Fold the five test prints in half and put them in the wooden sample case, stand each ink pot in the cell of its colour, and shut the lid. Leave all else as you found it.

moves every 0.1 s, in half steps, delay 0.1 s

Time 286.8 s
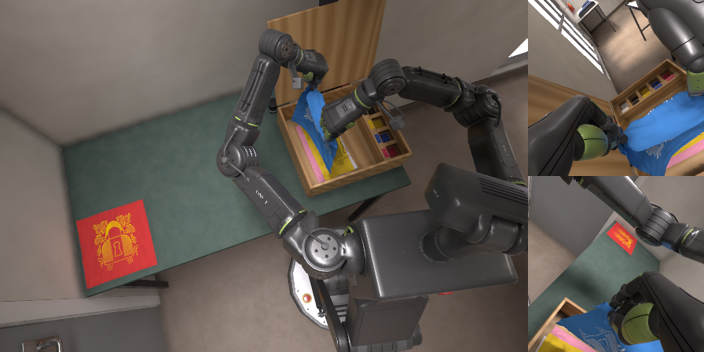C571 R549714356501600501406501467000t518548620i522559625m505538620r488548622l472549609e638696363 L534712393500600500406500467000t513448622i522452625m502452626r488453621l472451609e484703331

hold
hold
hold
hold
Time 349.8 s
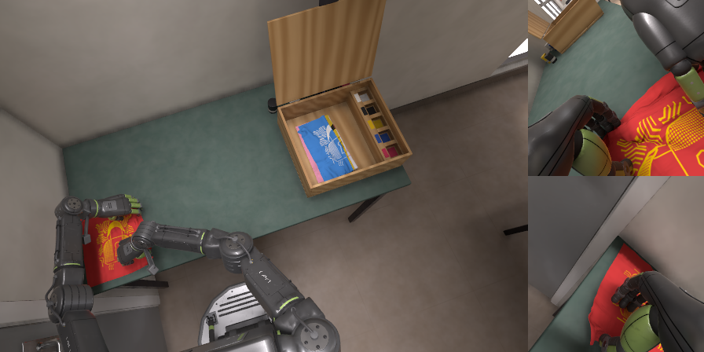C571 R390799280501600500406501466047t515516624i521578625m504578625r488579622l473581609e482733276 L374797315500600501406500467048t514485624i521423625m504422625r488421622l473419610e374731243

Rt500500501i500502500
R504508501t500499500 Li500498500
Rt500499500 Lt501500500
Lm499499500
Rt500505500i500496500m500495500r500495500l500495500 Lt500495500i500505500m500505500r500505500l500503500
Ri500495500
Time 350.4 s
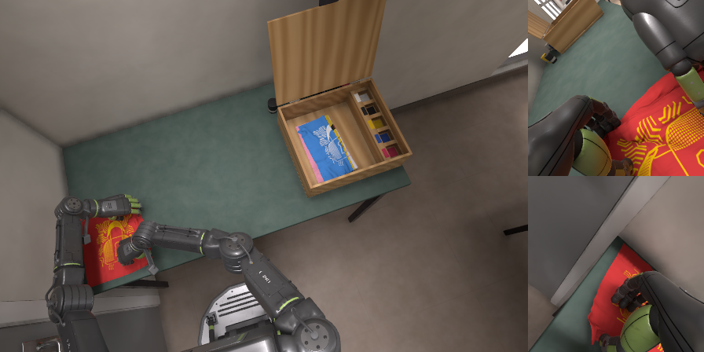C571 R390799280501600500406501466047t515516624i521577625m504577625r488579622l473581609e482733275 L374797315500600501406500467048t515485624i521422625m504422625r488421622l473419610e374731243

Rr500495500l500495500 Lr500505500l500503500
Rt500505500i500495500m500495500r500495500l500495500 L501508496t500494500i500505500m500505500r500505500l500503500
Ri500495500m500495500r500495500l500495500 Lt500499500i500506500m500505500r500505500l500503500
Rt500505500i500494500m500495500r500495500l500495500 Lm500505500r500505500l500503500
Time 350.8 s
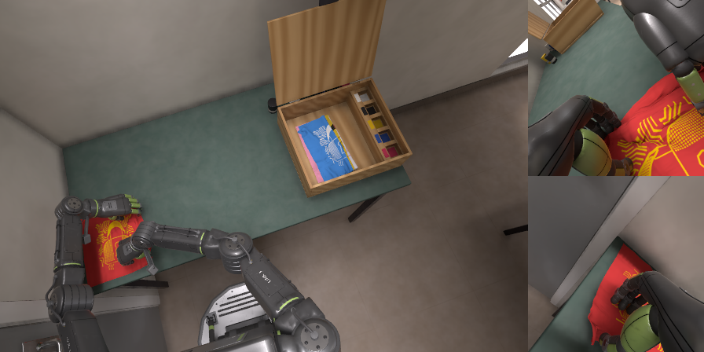C571 R390799280501600500406501466042t515518625i521576626m504573625r488572622l472574609e482732275 L374797316500600501406500467044t515483625i521424626m504426625r488428622l473423610e374731243

Rt500505500m500494500r500495500l500495500 L499508496i500501500m500505500r500505500l500504500
Rt500506500i500493500m500494500r500495500l500495500 Lm500506500r500505500l500504500
Rt500506500m500494500r500495500l500495500 Lm500506500r500505500l500504500
Rt500507499i500492499m500494499r500495500l500495500 Lt500497499i500503499m500501499r500501500l500505500
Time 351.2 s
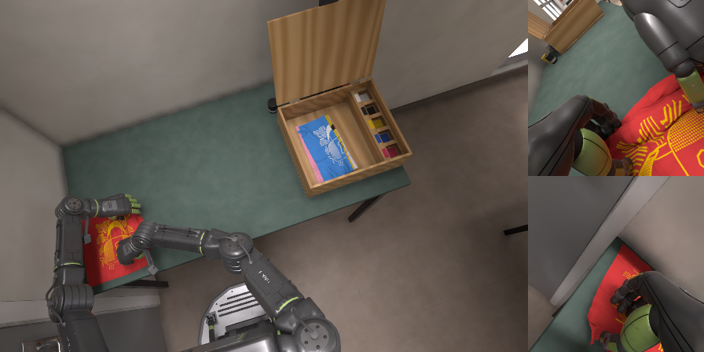C571 R390799280500600500406501466037t515520625i521575626m504568626r488566622l472569609e482732275 L375796316500600501406500467043t515484625i521425626m504429626r488433622l473427610e374731243

Rt500507500i500491499m500494500r500495500l500495500 Lt501483497i500509498m500505498
Rt500506500i500490499m500495500r500495500l500495500 Lt502471493i499516497m500508497
Rt500505500i500496499m500495500r500495500l500495500 Lt504463488i499520495m500511497
Rt500507499m500495500r500495500l500495500 Lt503473490i499520495m500509498r500502500l500503500
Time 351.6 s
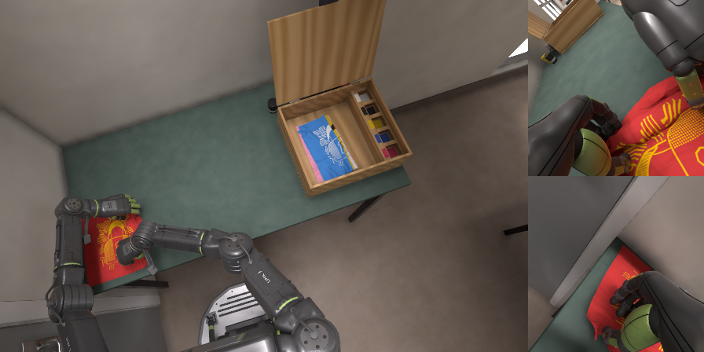C571 R389798280500600500406500467024t515527625i522572626m504560626r488560622l472562609e482732275 L375797316500600501406501467017t516465621i521431625m504435624r488435622l473432610e374731243

Rt500507499m500495500r500495500l500495500 L499506496t502485494i500515496m500508499r500505500l500505500
R508508500m500495500r500495500l500494500 L499504496i500512497m500507499r500506500l500506500
Rt500501500i499498500m500495500r500495500l500494500 L499506496t501490496i500513496m500506499r500506500l500506500
Ri499499500m500495500r500494500l501494500 L501508496t501488495i499514495m500506498r500505500l500505500
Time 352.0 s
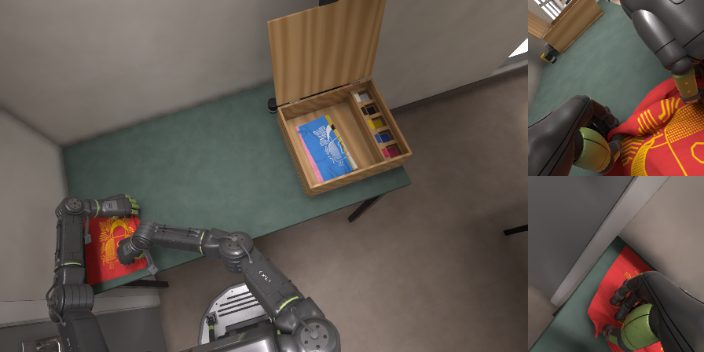C571 R390799280501600500406501467019t515530625i522574626m504554626r488553622l472555609e482732276 L374797316500600501406500467000t518452617i521440623m504444622r488440622l472437610e374731243

R504506499m500494500r500494500l501495500 Lt501487495i499515495m500505499r500504500l500504500
Rt500503500i500498500m500496500r500498500l500498500 Li499516495m500505499r500503500l500503500
R506508502t502516496i500491499m500496498r500507499l500507500 Lt501487494m501505499r500503500l500503500
Rt503530489i500485496m501493495r500507500l500507500 Lt501486493i499518494m501506498r500503500l500503500
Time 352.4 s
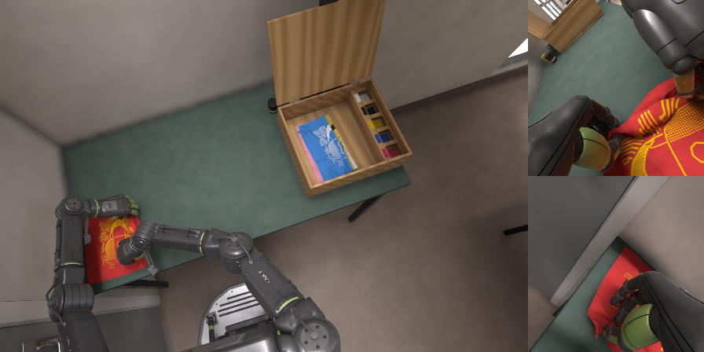C571 R390798280501600501406501466018t515529625i521573626m504550626r488548622l472550609e482732276 L374797316500600501406500467000t518451618i521440624m504446623r488444622l472442610e374731243

Rt505539482i499480494m501490494r500505500l500505500 L501508496t501485493i499518494m501506498
Rt503528486 Lt501484492i499518493r500502500l500502500
Rt501518490r500499500l500499500 Lt501483492i500519493m500507498r500502500
R504506501i500488497r500498500 L501508496m500507497l500502500
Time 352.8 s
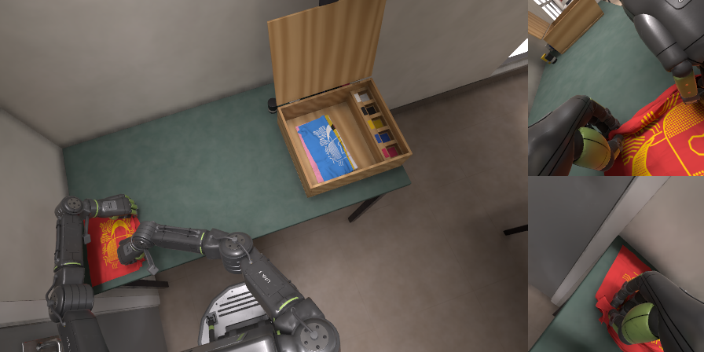C571 R390799280501600500406501466000t518550619i521563623m504545623r488554622l472556609e482733275 L374797316500600501406500467000t518452619i520440625m505447624r488447622l472445610e374731243

Rt501518490i500487496m501494497l500498500 Lt501482491i499520493r500502500
Rm501494498r500498500 L502508494498500501500m500507496l500502500
Ri499487496 Lt500481490i498520492m500507497r500502500
R504508499t501518490 L501508496i499521492
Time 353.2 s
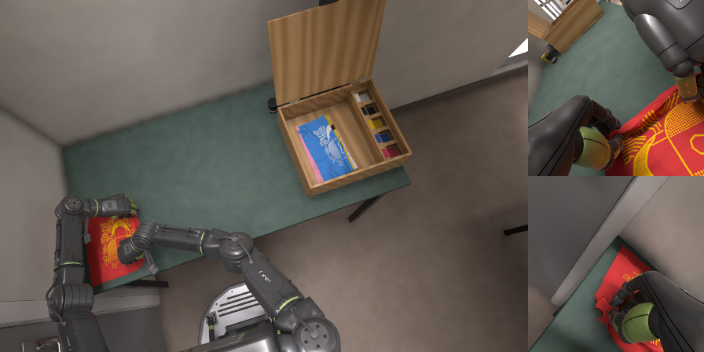C571 R390799280501600500406501466000t518551619i521563624m505544623r488552622l472554609e482733275 L374797316500600500406500467000t518452619i521441626m504450623r488449622l472447610e375731243

Ri499486496l500499500 Lt501480490l501501500
Rm500494496 Lm501507497r500501500l501501500
Rr500499500 Li497521491r500501500l500502500
R504506499t501519489 Lt501479489i497522491r500502500
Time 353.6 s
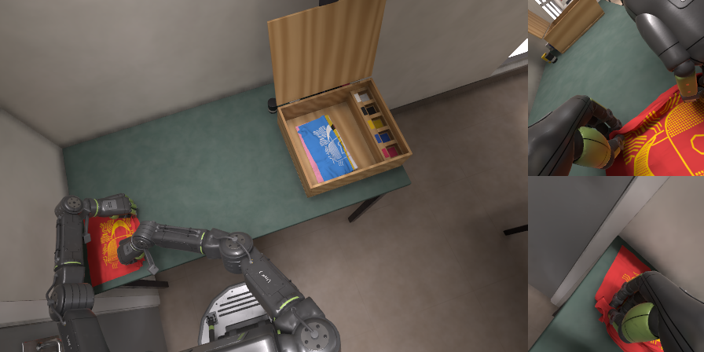C571 R390799280501600500406501466000t518550619i521562624m505543623r488552622l472553609e482733275 L374796316500600501406500467000t519452620i523441626m504450624r488451622l473448610e375731243

L502508492m500508496
Lt499478488
Ri499486495 Ll501501500
Lr500501500
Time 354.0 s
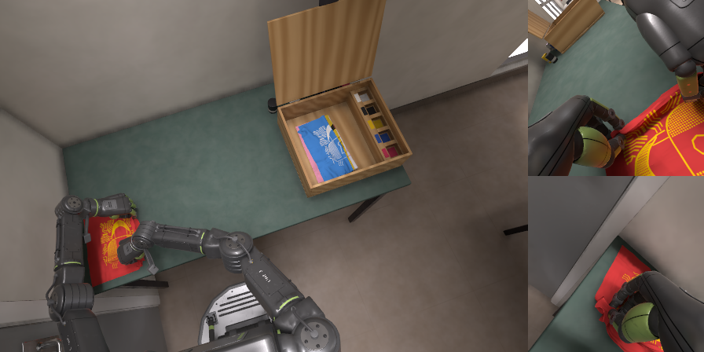C571 R390799280501600500406501466000t518550619i521562624m505543623r488551622l472553609e482733275 L374796316500600501406500467000t519451620i527443626m504455622r488452622l472450610e374731243

hold
L500510492
hold
R504508499
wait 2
R504504499 L500506492
R506500500 L500502492
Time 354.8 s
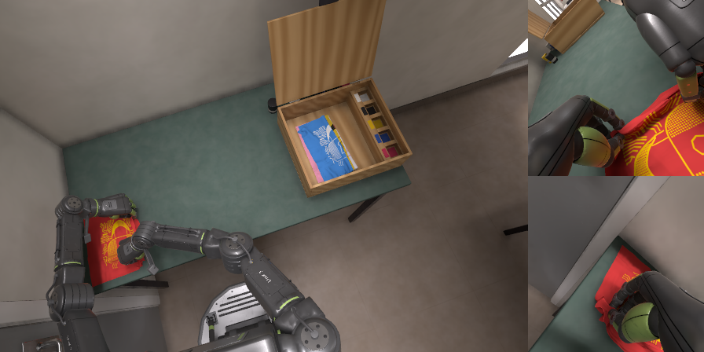C571 R390799280501600500406501466000t518551619i521562624m505543623r488551622l472553609e482733275 L374796316500600501406500467000t519451620i528443626m504455622r488453622l473451610e374731243

R506494500 L500494492
R504486499 L502488494
R505478497 L505478497
R505474497 L507474498
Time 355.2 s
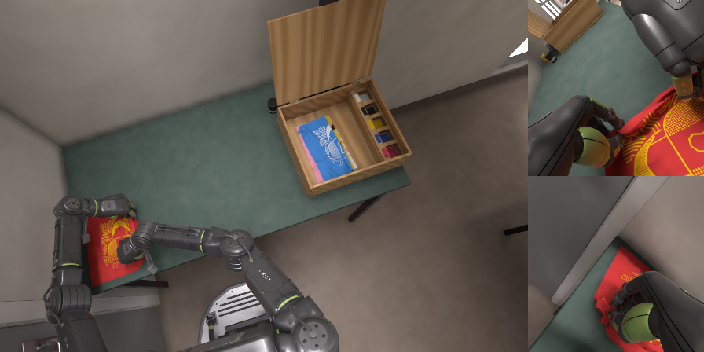C571 R390797280502600501406502466000t518551619i521563624m505543623r488551622l472553609e483732277 L374795315499600500406500467000t519451620i528443626m504455622r488453622l473451610e373731241

R505474497 L507472498
R505476497 L505474497
R504478499 L502476499
R502480499 L504480499
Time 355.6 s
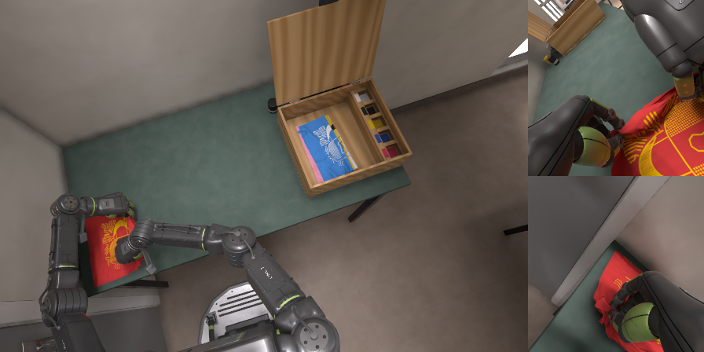C571 R391792280502600501406502466000t518551619i521563624m505543623r488551622l472553609e485730279 L375790315499600500406499467000t519451620i528443626m504455622r488453622l473451610e371730240

R503484497 L504484499
R503488497 L504488499
hold
hold
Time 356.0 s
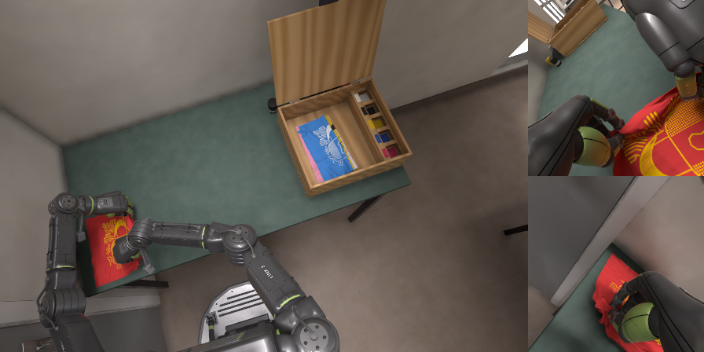C571 R391790280501600501406502466000t518551619i521563624m505543623r488551622l472553609e485729280 L375788316499600500406499467000t519451620i528443626m504455622r488453622l473451610e370730240

L503496497
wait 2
R504498499
R504496499
R508490500 L508492500
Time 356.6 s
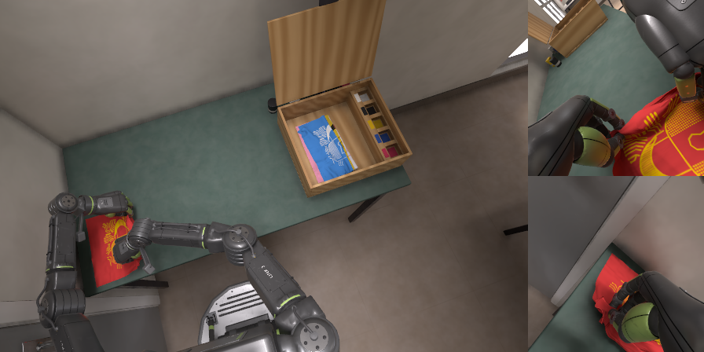C571 R391790280502600501406502466000t518551619i521563624m505543623r488551622l472553609e485729280 L375787316499600500406499467000t519451620i528443626m504455622r488453622l473451610e370730240

R514484502 L514484502
R522476504 L522474504
R527466506e525478528 L527466508
R533460508498500501500e529466536 L531460509
